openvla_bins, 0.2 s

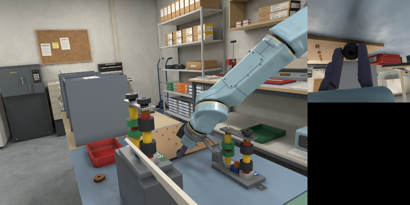R 87 164 655, -36 78 51, -49 31 -82, 25. Camera 344, -8 -97 -22

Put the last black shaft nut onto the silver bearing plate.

123 121 99 114 95 100 1
